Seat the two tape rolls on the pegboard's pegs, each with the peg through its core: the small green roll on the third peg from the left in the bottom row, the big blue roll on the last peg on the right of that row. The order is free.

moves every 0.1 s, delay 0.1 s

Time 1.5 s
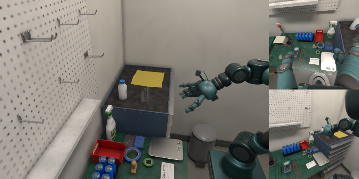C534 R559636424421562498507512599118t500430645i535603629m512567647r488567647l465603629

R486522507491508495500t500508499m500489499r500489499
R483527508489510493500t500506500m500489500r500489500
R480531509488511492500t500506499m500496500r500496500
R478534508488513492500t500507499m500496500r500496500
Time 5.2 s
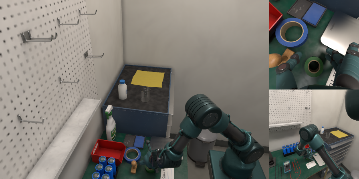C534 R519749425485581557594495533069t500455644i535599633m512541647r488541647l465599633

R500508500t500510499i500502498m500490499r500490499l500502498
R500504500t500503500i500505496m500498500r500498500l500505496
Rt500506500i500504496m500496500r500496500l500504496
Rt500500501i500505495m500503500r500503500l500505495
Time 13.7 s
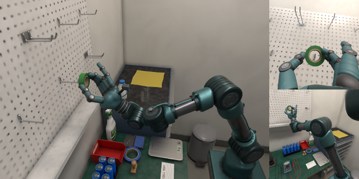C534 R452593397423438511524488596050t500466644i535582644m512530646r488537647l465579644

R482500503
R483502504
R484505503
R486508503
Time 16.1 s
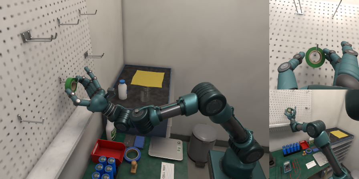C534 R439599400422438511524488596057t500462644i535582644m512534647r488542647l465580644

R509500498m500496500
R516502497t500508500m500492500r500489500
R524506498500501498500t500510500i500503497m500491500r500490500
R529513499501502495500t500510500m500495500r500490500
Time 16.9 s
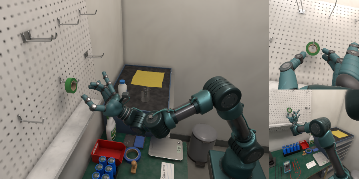C534 R455608400417447514526484595047t500467645i535600632m512531647r488532647l465602629

R525548514501506481500t500501500m500499500r500499500
R523549514501505480500t500508498i500501499m500494499r500493499l500498502
R522548515501504480500t500502500i500503497m500499500r500498500l500500499
R521548516501504480500t500501500i500504496
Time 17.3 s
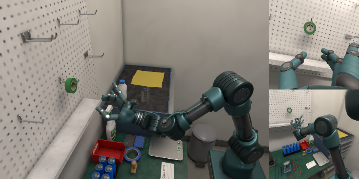C534 R464625405408466519528476593043t500468644i535599632m512529647r488530647l465602629

R519548516501503479500i500504496
R518548516500502479500i500503498l500504496
R517548518500501479500l500504496
R516549519500500479500i500504496l500504496
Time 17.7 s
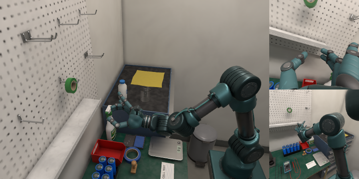C534 R472645411403492523524467591039t500471644i535599632m512528646r488527647l465599633

R515550520500499479500i500502498l500504496
R514551520500499480500l500504496
R513550521499498480500l500504496
R512551522498496480500
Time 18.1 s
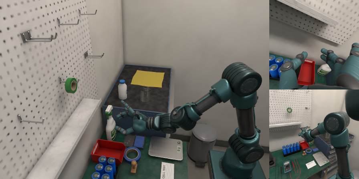C534 R479668420405523523513460591039t500470644i535602629m512528646r488528647l465599632

R511551523498495481500
R510551524498495482500
R509551524497494483500l500504496
R508551525496494484500
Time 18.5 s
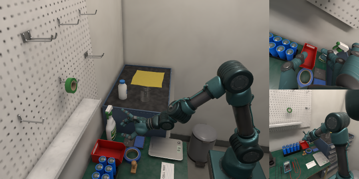C534 R484689429413547517497461592039t500470644i535602629m512528646r488528647l465599633

R507551525496493485500
R507551526495493485500
R507551527495492486500l500504496
R506548525495492488500
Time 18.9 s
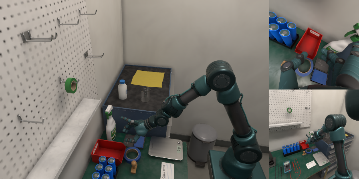C534 R487711440425565506481468593039t500470644i535602629m512528646r488528647l465598633

R505544523495493490500
R504536519496494492500
R503526514497496495500l500504496
R502515508498497497500
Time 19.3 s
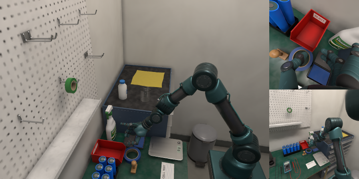C534 R489727448434575496469477592039t500470644i535602629m512528646r488528647l465598633

R501507504
R500503502l500507494
hold
Rl500504496
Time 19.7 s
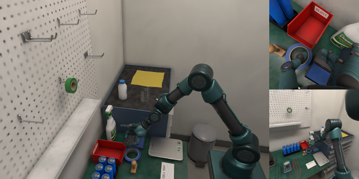C534 R490733451437577492464481591039t500470644i535602629m512528646r488528647l465598633

hold
hold
R501504499t500502500m500498500r500497500
R501510499t500504500m500495500r500495500
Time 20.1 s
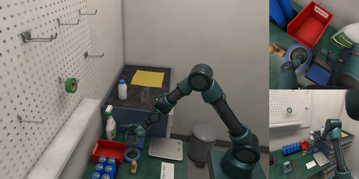C534 R490733451437577492464481591039t500470644i535602629m512528646r488528647l465600632

R501521499
R502529499t500502500m500499500r500498500
R502533499t500510498i500497503m500493498r500492498l500502498
R501530499t500502500i500501500m500499500r500499500l500504496
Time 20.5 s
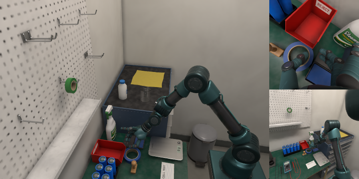C534 R490741450437577492464481591032t500473644i535602629m512524646r488523647l465598633

R500524499t500505499i500499501m500495499r500495499l500504497
R500517499t500499501i500501499m500501501r500501501l500505495
R500510500t500502501m500498501r500497501
Rt500499501m500501501r500500501
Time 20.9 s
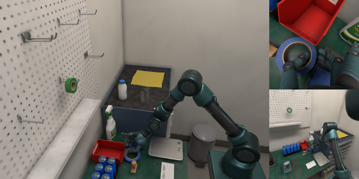C534 R490751450437577492464481591025t500477643i535601631m512520646r488519646l465600632

Rt500508498i500500499m500494498r500493498l500499501
R500501500500500499500t500518493i500497502m500486495r500486495l500497503
Rt500523490i500494505m500482493r500483493l500494505
R500500500t500517493i500494504m500487496r500488495l500494505
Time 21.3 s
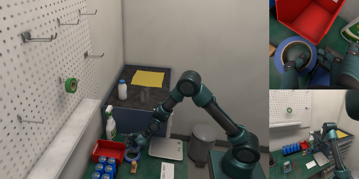C534 R491752450437578492464481591015t500482643i535598633m512516645r488514645l465601631

Rt500510497i500492505m500494499r500493498l500494505
Rt500508498m500495499l500493505
Rt500511496i500499501m500492498r500490497l500493505
Rt500512495m500491497r500489496l500493504
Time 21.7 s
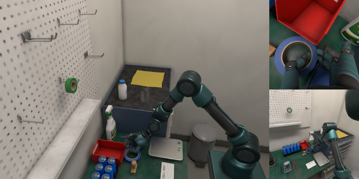C534 R491752450438578492464481591010t500485642i535585642m512513645r488513645l465594636

Rt500514495m500490497r500488496l500493504
Rl500493504
R501499500t500514494r500488495l500493504
R502497501m500489496l500493503
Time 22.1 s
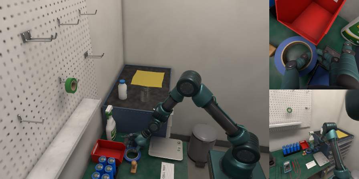C534 R491752450438578492464481591009t500485643i535588641m512513645r488512645l465585641

R504494502
R507490502
R510487503
R512482504t500516493m500488495r500486494l500499501
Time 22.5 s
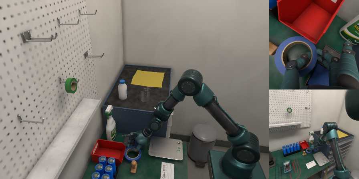C534 R492750451438578492464481591009t500485643i535588641m512512645r488512645l465578644

R511477504t500518491m500486494r500484493
R511470504500501501500t500521490m500485493r500482492
R510464503500501503500t500522489m500484493
R509456503501501506500r500482492
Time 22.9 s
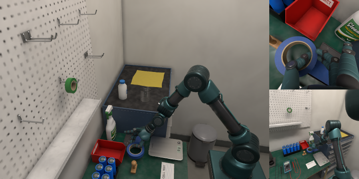C534 R497741452437577492465480591008t500485643i535588641m512512645r488512645l465578645

R509450503501502509500
R508445503502502513500
R508444503502503515500
R507442503502503517500
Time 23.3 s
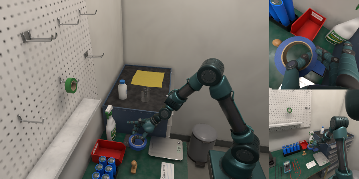C534 R500721454428569495470475592008t500485643i535588641m512512645r488512645l465578645

R506442504502504518500
R504442505502504518500
R502443505502503519500
R500442505502503519500
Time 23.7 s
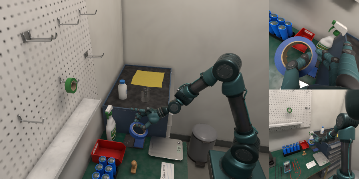C534 R502697455413550501482466592008t500485643i535588641m512512645r488512645l465578645

R499443506502503519500
R497443506502503520500
R494443507501503521500
R491443507501503521500
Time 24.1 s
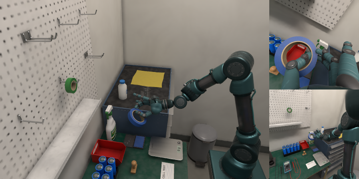C534 R502673458403525506496460592008t500485643i535588641m512512645r488512645l465578645

R490444508501503520500
R488445509501503520500
R486445509501502520500
R483445509501502520500
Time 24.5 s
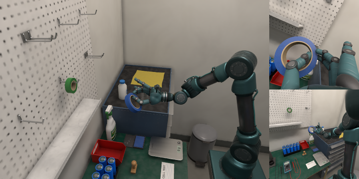C534 R498652460401501510509460591008t500485643i535588641m512512645r488512645l465578645

R482446509501502520500
R480447510500501520500t500521490r500481491
R478447510500501520500m500487495r500479490
R477447511500501519500
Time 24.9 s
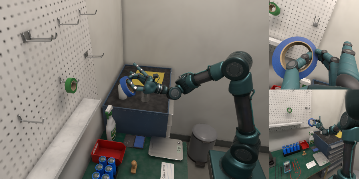C534 R491629464404474513522463590006t500486643i535588641m512509644r488512646l465578645

R477448510500501518500
R477452510500501517500
R479458509500501515500
R483466507500501512500
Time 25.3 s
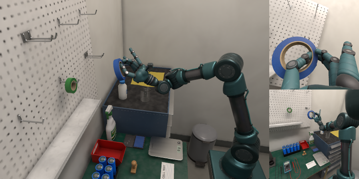C534 R482608469414450514532470590006t500487643i535588641m512509644r488512646l465578645

R488476505500501508500
R493486503500500505500
R497494502
hold
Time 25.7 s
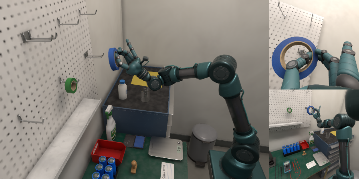C534 R476595471423438514536475590006t500487643i535588641m512509644r488512646l465578645

hold
hold
R498500500500501502500
R494501501500503504500r500478488
R486502503501505506500
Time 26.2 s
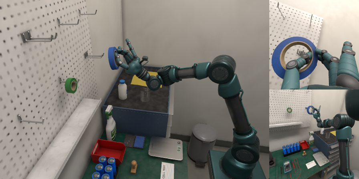C534 R475594472424437514536476590006t500487643i535588641m512509644r488512646l465578645

R480502504501506508500
R478503504501505507500
R480501503501503505500
R482500504
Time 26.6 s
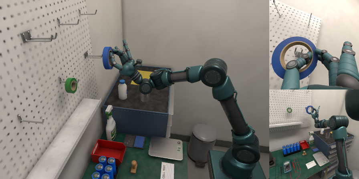C534 R469595473430430518544478587006t500487643i535588641m512509644r488512646l465578645

R483501504
R484502503
R484504502
R486506501
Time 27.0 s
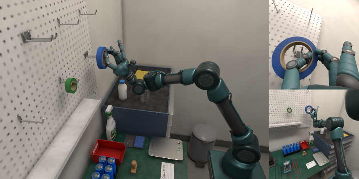C534 R461595474433428519546479586006t500487643i535588641m512509644r488512646l465578645

R488509501
R489510500
R490510500
R492509499
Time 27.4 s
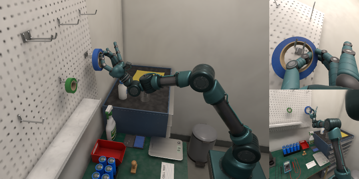C534 R456598474433428519546479586006t500487643i535588641m512509644r488512646l465578645

R495507499
R498504500
hold
R500500500
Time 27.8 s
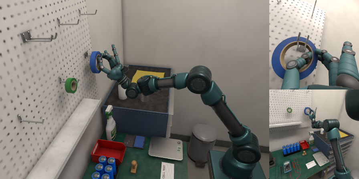C534 R453601474433428519546479586006t500487643i535588641m512509644r488512646l465578645

hold
hold
hold
R501500500t500510496m500494498r500488495
R502500500t500499500m500499500r500499500
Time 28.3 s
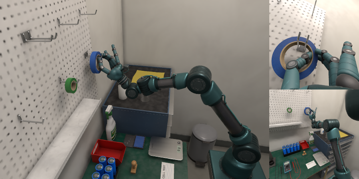C534 R453601474433428519546479586006t500487643i535588641m512509644r488512646l465578645

R502500500m500501500r500501500
R502500500
R502500500t500499500m500502500r500500499
R502500500t500499500m500502500r500500499
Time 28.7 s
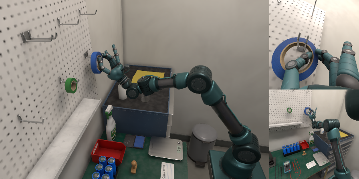C534 R454601474433428519546479586009t500485643i535588641m512510645r488515647l465578645

R502500500t500495500m500507500r500504499l500502499
R503500499t500488501i500507495m500512502r500510500l500513493
R508501498t500483501i500506496m500515502r500513500l500519489
R515501497500500499500t500488501i500510492r500510501l500519488
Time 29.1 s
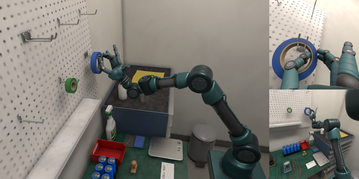C534 R455601474433428519546479586022t500479643i535590639m512518645r488521646l465584642

R524503495499500497500i500506495m500507501l500513491
R532505494499500495500i500506495l500508494
R538510492499500492500i500506495m500502500
R540514492498500489500t500499500i500505496l500502498
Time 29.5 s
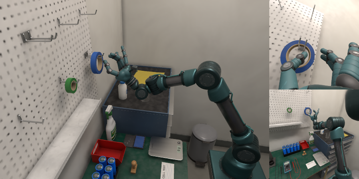C534 R464603472430431520546478586038t500471644i535597634m512527647r488528647l465600632

R537515492498500488500l500502498
R532515493498499488500i500502498
R523512496498499491500l500503497
R515508497498500494500
